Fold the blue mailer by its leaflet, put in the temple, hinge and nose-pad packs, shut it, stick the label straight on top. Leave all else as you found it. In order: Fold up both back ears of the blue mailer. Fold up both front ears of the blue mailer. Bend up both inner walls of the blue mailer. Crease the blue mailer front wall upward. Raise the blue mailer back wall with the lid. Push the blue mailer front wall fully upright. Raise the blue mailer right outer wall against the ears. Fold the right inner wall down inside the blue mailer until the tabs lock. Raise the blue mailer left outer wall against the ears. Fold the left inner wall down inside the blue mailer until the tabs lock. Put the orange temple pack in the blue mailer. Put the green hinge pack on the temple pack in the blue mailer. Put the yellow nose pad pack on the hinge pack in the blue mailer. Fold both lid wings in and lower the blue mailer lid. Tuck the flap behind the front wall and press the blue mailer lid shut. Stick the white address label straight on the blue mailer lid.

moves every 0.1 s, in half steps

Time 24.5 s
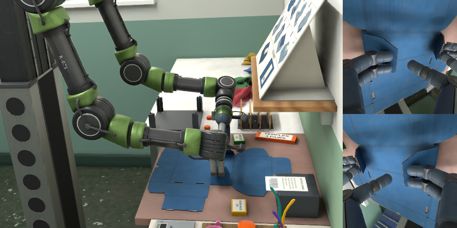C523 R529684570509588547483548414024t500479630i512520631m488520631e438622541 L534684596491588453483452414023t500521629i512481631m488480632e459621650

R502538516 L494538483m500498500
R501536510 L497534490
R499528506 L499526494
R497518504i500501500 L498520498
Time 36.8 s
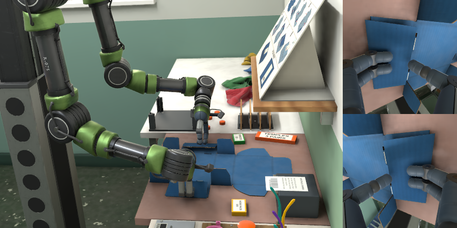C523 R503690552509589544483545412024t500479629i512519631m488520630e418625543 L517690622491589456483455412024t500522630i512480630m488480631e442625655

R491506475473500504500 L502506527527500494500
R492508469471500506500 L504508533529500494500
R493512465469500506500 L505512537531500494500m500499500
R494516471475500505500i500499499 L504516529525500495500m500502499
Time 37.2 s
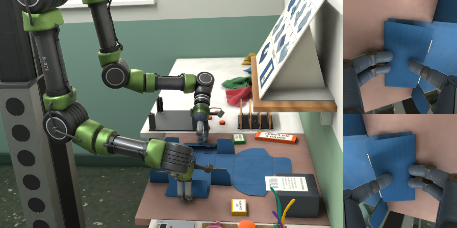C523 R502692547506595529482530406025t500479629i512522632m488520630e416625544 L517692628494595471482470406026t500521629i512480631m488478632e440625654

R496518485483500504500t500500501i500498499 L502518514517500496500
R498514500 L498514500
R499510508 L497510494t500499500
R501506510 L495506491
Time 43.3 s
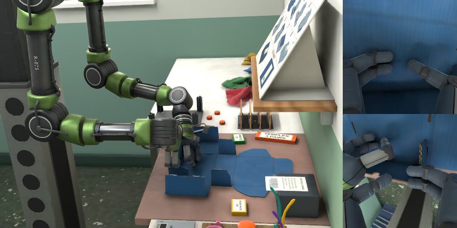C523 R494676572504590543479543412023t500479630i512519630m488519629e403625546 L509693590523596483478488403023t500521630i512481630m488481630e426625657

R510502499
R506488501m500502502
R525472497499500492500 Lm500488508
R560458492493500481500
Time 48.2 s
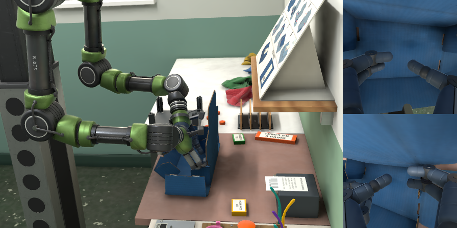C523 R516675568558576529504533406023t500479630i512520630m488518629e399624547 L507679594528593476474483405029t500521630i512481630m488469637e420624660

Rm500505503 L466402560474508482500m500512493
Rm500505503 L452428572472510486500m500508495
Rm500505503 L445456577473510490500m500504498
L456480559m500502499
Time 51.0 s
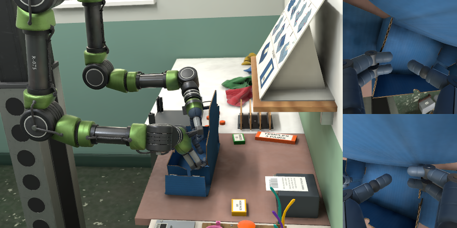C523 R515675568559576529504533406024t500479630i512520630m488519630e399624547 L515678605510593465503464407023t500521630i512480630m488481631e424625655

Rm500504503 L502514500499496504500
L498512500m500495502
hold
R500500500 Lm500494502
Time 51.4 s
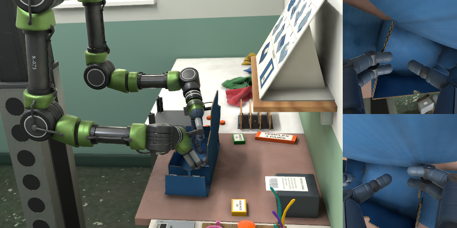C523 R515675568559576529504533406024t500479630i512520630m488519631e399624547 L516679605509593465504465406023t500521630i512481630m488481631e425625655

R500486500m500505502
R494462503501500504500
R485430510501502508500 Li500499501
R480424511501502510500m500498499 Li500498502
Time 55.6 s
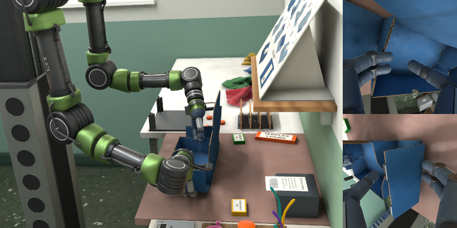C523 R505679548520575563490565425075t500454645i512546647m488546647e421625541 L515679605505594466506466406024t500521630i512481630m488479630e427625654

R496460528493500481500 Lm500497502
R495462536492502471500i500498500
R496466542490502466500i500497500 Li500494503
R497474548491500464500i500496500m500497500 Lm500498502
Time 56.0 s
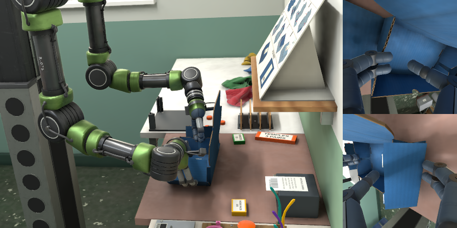C523 R504673553532575558499562421076t500454645i512547646m488547647e413625545 L515679605505594466506466406024t500521630i512481630m488479630e427625654

R499482550489500464500 Li500494503
R501490551490500468500i500496500 Li500494503
R501496551493502475500m500499500
R504500545496502485500i500496500m500501500
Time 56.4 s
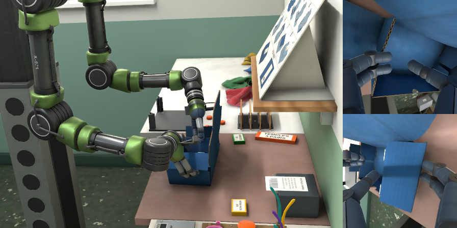C523 R505671561545571554509556418074t500454645i512546646m488544647e404625549 L515679605505594466506466406024t500521630i512480630m488480631e427625654

R505504537497500492500
R503504525
hold
Ri500498501
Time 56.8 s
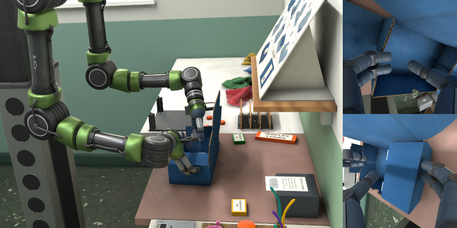C523 R505672565546571553510555417074t500454645i512544646m488545647e402624549 L515679605505594466506466406024t500521630i512480630m488480631e427625654

hold
Li500495504
hold
R502500500498502500500t500509490i500499500m500492490
R506502501496504501500t500513484i500500499m500488485
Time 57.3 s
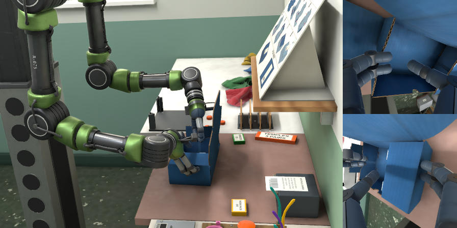C523 R505672565547571553510555417070t500456644i512544647m488543645e402624549 L515679605505594466506466406024t500521630i512480631m488480631e427625654

R508504501490506501500t500512486m500488486
R508506503484508500500t500511492m500503504
R508508503478510499500t500511497
R507512505474512500500t500510499i500500501
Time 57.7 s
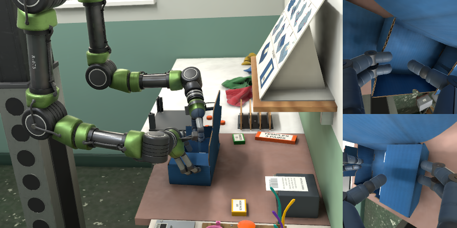C523 R507673565548575545507548413053t500472630i512544646m488540640e400624549 L515679605505594466506466406024t500521630i512480631m488480631e427625654

R507512507470516500500t500506500
R507514509466518499500t500501499i500497500m500497499
R507514509462520497500t500501498i500494499m500494498
R511516510460522497500t500502498i500493497m500493497
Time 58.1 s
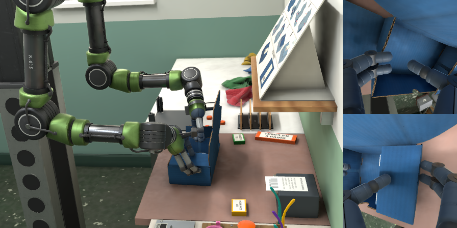C523 R508676565552582525498531405047t500477629i512543646m488540642e394623548 L515679605505594466506466406024t500521630i512480631m488480631e427625654

R511518510460524495500t500503499i500494498
R511520508461524493500t500503499m500495498
R509520507465522487500t500503499i500496498m500496498 L496512499i500495503m500497502
R507522505472518484500t500503499i500496498m500495498
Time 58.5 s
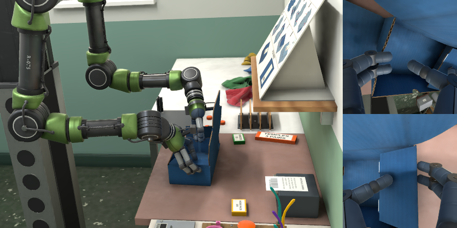C523 R510679566556583499485509402038t500480627i512537644m488535639e391622543 L515679605505594466506466406024t500521630i512480631m488480631e427625654

R508524503481512479500t500503499i500496498m500495498
R504524501487506478500t500503499i500496498m500495498
R504524501493500479500t500503499i500496497m500494497
R502522500497498479500t500503499i500495497m500494497
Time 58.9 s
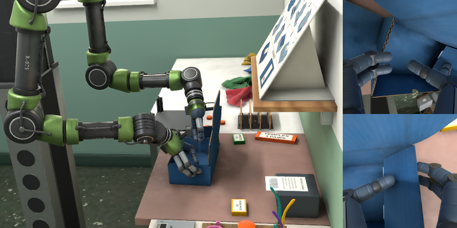C523 R511682566566575488480501402033t500484626i512534641m488534637e388621539 L515679605505594466506466406024t500521630i512480631m488480631e427625654

R502518500498498484500t500503499i500495497m500493497
R502512500t500504499i500495497m500493496
Rt500504499i500494497m500493496
Rt500504499i500494497m500492496
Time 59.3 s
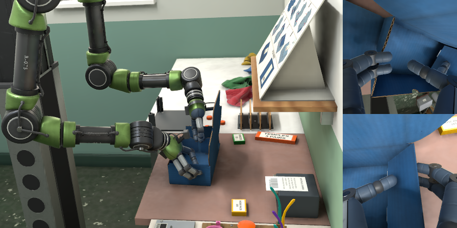C523 R511684565571569488481502402027t500487625i512532638m488531634e387621539 L515679605505594466506466406024t500521630i512480631m488480631e427625654

Rt500504499i500493496m500492496
Rt500504499i500493496m500491496
Rt500504499i500492496m500491496 L496512501
Rt500504498i500492495m500490495 Li500496503m500497502
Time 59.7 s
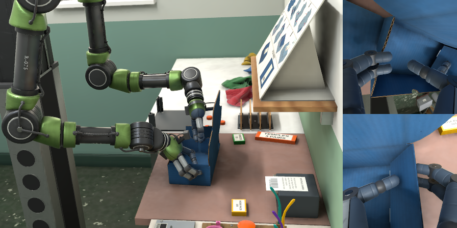C523 R511684565571569488481502402022t500491624i512530636m488530632e387621539 L515679604505594466506466406024t500521630i512480631m488480631e427625654

Rt500505497i500491493m500490496
R506506503t500505498m500490497
R514512498t500503500i500494496m500493499
R517516494502498500500t500500501i500498498m500495500
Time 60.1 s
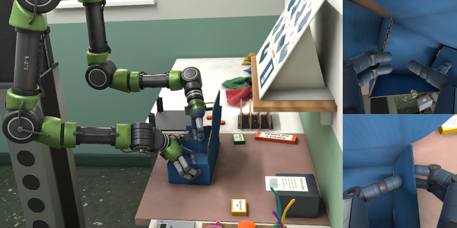C523 R512685564571569488481502402015t500495623i512527632m488527630e388621540 L515679604505594466506466406024t500521630i512480631m488481631e427625654

R513514494504498499500t500501501i500497498m500494500
R509514493504496499500i500499500m500495500 Lm500496502
R503512492504496499500t500501501m500496500
R501512492504494501500i500500501
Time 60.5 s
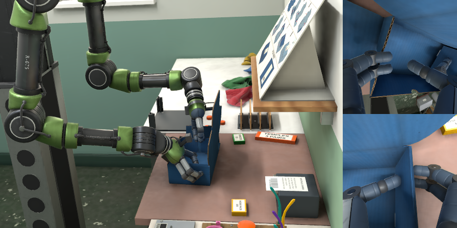C523 R513686564572569490483504401015t500494624i512527631m488526630e389622541 L515679605505594466506466406023t500521630i512480631m488481631e427625654

R501510492506494501500t500500501m500498500
Rt500500502i500499499 Lm500495502
hold
Li500496502
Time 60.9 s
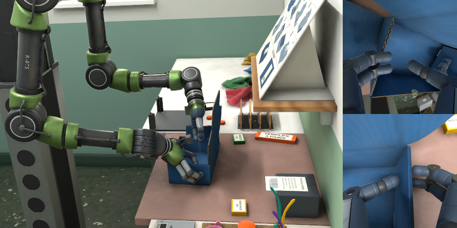C523 R513686563572569493486506401016t500492626i512526631m488525630e389622542 L515679605505594466506466406023t500521630i512480631m488481631e427625654

Rt500501500i500500499m500499501
Lm500495502
hold
Rt500504498i500499499
R501506494502498500500t500508495i500495498m500495499 Lm500495502
R501506494504496499500t500512492i500492497m500492498
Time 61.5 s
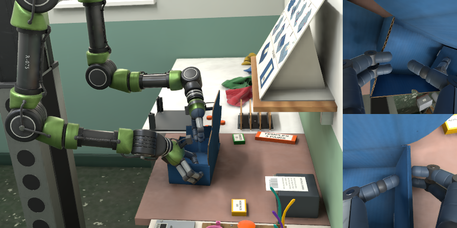C523 R513687563572569494486506401015t500492625i512524629m488524631e389622542 L515679605505594466506466406024t500521630i512480631m488481631e427625654

hold
R499504494504496499500t500512493i500493498m500492498
Ri500493498
R499504494504498501500m500493499
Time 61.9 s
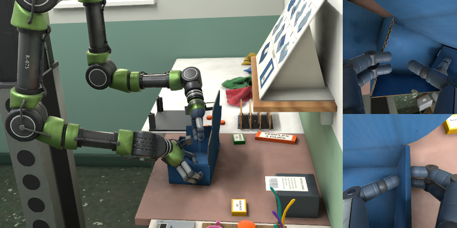C523 R513687563573569496487507401013t500493625i512523629m488523631e389622543 L515679605505594466506466406024t500521630i512480631m488480631e427625654

Rt500512492i500493497
Rm500494499 Lm500494502
hold
Li500497502
R499508496504496501500t500509494i500495498m500497500
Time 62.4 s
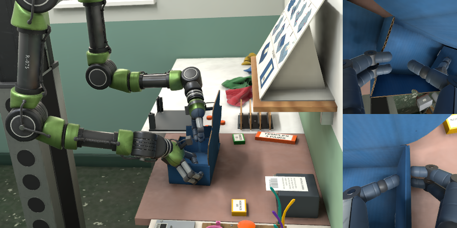C523 R513687563572569496487508401013t500493625i512523628m488523631e389622543 L515679605505594466506466406024t500521630i512480631m488480631e427625654

R495510495506494499500t500507495i500497498m500498500 Lm500495502
R495518495508494499500t500506497i500498499m500499500
R493526495508494499500t500505498i500499499
R493532495t500504499
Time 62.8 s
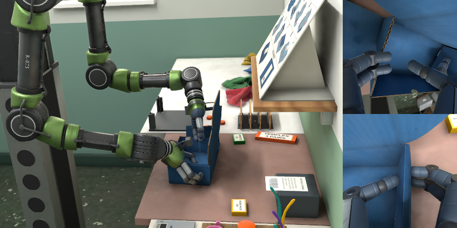C523 R513687563573568500490511401014t500493625i512523628m488524632e390622544 L515679605505594466506466406024t500521630i512480631m488480631e427625654

R495538495t500501501i500501501m500497497
R495536493502500500500t500502501i500501502m500497498
R497536494498504500500
R499536496494506497500i500501501m500498499 Li500498502
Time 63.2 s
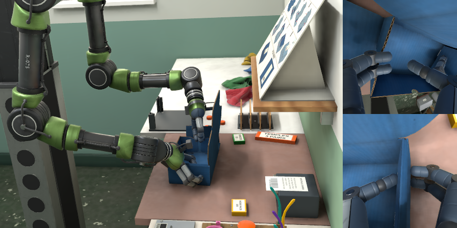C523 R512689563571571500489511401017t500490628i512524629m488523630e391622544 L515679605505594466505466406024t500521630i512480631m488480631e427625654

R499534496493506495500t500503499
R500532498493506493500
R500530500493508491500
R502530500495508489500
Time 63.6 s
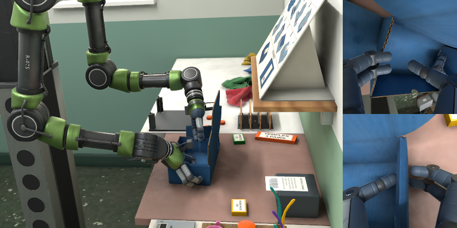C523 R512690562568573495486507401018t500488629i512525630m488522629e391622543 L515679605505594466505466406024t500521630i512480631m488480631e427625654

R502528502495508489500
R504528503493506489500m500501500
R504528503492506487500 Lm500496502
R504530503492508487500
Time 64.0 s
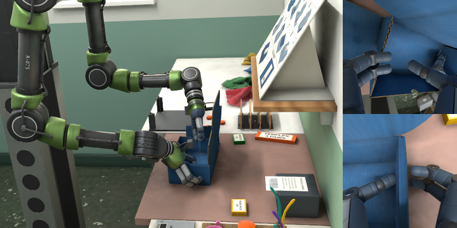C523 R512690562567574493484505401018t500488629i512525630m488522630e391622543 L515679605505594466505466406024t500521630i512480631m488480630e427625654

R504532503489510488500
R504532503489510488500
R504532503489510488500
R500528500493508489500 Lm500495503
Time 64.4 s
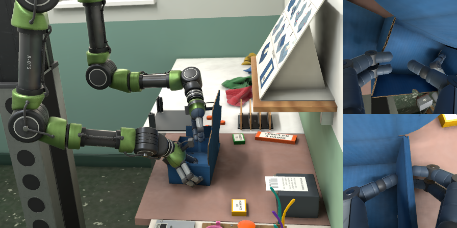C523 R513691562567572484479497402017t500490628i512525630m488522630e392622541 L515679605505594466505466406023t500521630i512480631m488481630e427625654

hold
R494510497509494491500m500499500
R492494497517480490500
R494490497522478489500 Lm500495502
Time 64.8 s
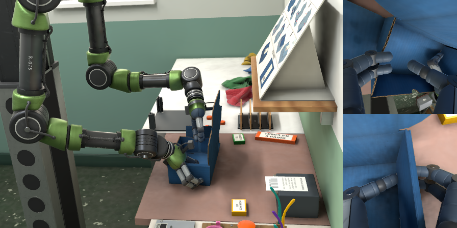C523 R513693563568571484478499403017t500490628i512525630m488524630e392622541 L515679605505594466506466406024t500521630i512480631m488480631e427625655

hold
R494494497513486492500 Li500497502m500495502
R494496497t500502499
hold
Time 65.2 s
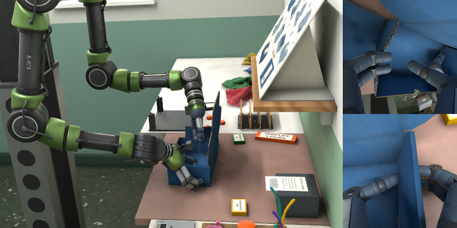C523 R513692563571570491482505402021t500490628i512529631m488529631e390622542 L515679605505594466506466406024t500521630i512481630m488479631e427625654

hold
Lm500497502
R496498497504492499500 Li500496502
R498498498500496500500
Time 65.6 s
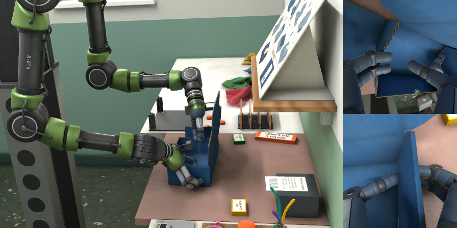C523 R513692562571570491482505402022t500490629i512529631m488529631e390622542 L515679605505594466506466406024t500521630i512480630m488479631e427625654

R498494498496498499500 Lm500498501
R498486498
R498478498i500496498m500492497
R498474498505494497500 Li500497503m500498501
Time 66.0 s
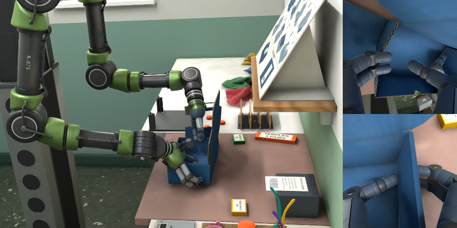C523 R513690562571570487481502402021t500490629i512528631m488528631e390622541 L515679605505594466506466406024t500521630i512480630m488479631e427625654

R497474495508490497500m500493498
R497482495513484496500 Lm500499501
R495488495517480496500
R494494497519478495500
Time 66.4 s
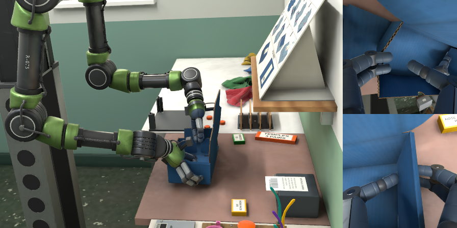C523 R513687561572569493485506401025t500490629i512531631m488533632e389622543 L515679605505594466506466406024t500521630i512481630m488479631e426625654

R494498499519480495500 Li500496504
R494498501515482496500 Lm500501500
Rt500501500i500492498m500487496 Lm500501499
Li500495504
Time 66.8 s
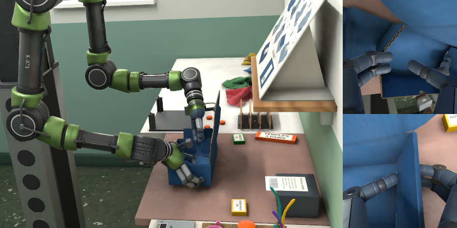C523 R513688561572569500489511401028t500490629i512534632m488535633e389622545 L515679605505594466506466406024t500521630i512481630m488479631e426625655

Lm500501499
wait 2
R496502499502492498500 L497508494
R497510494496494499500 L493508489498498502500i500494505
R497516492494496503500 L492508485
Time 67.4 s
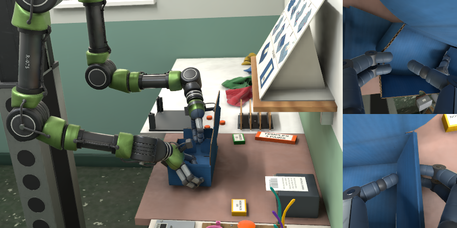C523 R513688561572569498489509401027t500490629i512533632m488534633e390622545 L515679604505594466506466406024t500521630i512481630m488480631e426625655

R497516494495498505500 L490508483
R497510495500498516500 L491510481500498502500
R498506498506498527500m500490496 L491510481
R500502500509498538500i500494498m500490496 L492510487498498502500i500494504
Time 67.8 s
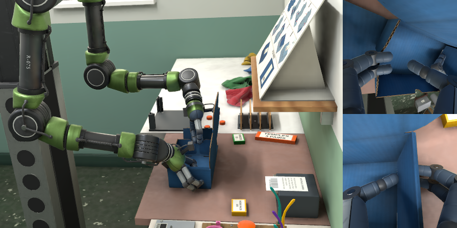C523 R512691560567575496488506401022t500490629i512529631m488529632e392622545 L514679602506594467508466406023t500521630i512481631m488481630e425625655

R500500502510498544500
R500500502507498535500m500492497 L496510497i500494504
R498500502505500523500
Lm500498502
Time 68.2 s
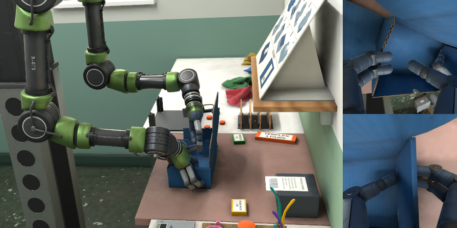C523 R512691559551586500487507401021t500490629i512528630m488528631e398624545 L513679600506594466508466406023t500521630i512480631m488482630e425625655

Li500493503m500497502
hold
hold
Li500494503m500496502
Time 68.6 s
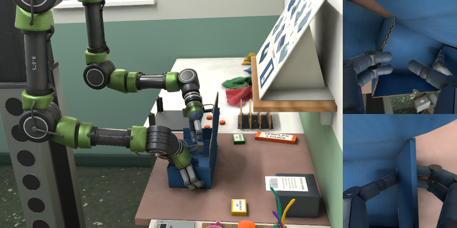C523 R512691559549587500487507401021t500490629i512528630m488528631e398624545 L514679600506594466508466406023t500521630i512480631m488481630e425625655

R499500504504498501500
R500498502510494497500
R498496500515490492500 Lm500496502
R498496498517488482500
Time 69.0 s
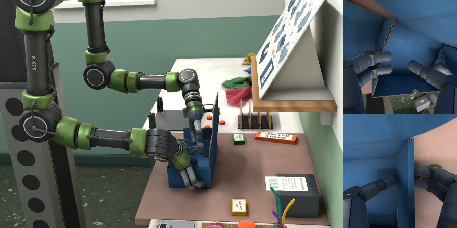C523 R512691559552586506490513401021t500489630i512527630m488527631e399624546 L514679600506594466508466406024t500521630i512479631m488481630e425625655

R498496500514488474500 Li500495503
R498494500508492469500 Lm500495502
R498494500501496466500
R500494502498498467500t500503498i500499500
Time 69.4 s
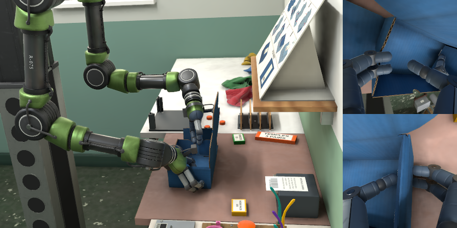C523 R512690559565575511497517402020t500489630i512526630m488526630e395623547 L514679600506594466508466406024t500521630i512479631m488480630e425625655

R500494502496500469500
hold
Li500496503m500496503
hold
Li500496502
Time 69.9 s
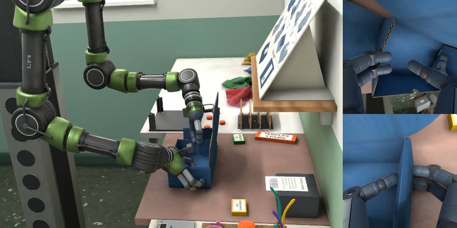C523 R512689559571570511499516401019t500490629i512526630m488525630e393623548 L514679600506594466508466406024t500521630i512479631m488481631e425625655

hold
Li500497502m500495502
R498508502
R498516502499502494500
R498520502497504494500
R498524502497504495500t500503499i500499500
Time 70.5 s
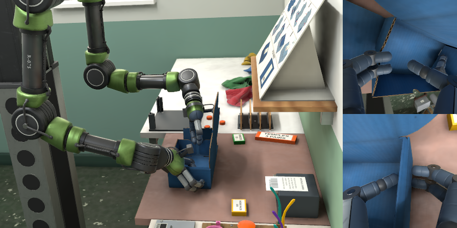C523 R512690558571569510499515401017t500490629i512526630m488524629e393623548 L514679600506594466508466406024t500521630i512479631m488480631e425625655

R499524504495506495500t500503498m500498500
R501522506493508495500i500499500 Li500498502
R501520506491510493500i500499500m500499501
R501520508491512493500t500503499
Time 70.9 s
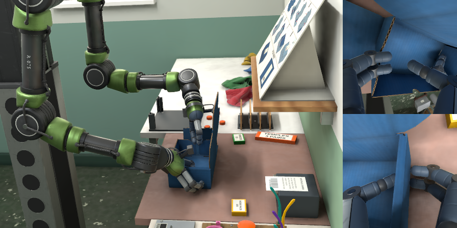C523 R512691558570571508497513401015t500491628i512525630m488522629e393623547 L513679600506594466508466406024t500521630i512479631m488480631e426625655

R503520508489514492500m500499500
R503520510487514490500
R503520510489514490500 Li500498501
Lm500494503
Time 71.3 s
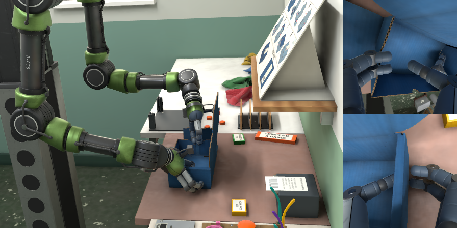C523 R512691557569572504494511401015t500491629i512525630m488522630e393623547 L513679600506594466508466406024t500521630i512480631m488481631e425625655

hold
hold
hold
Li500499501
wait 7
Li500499500
hold
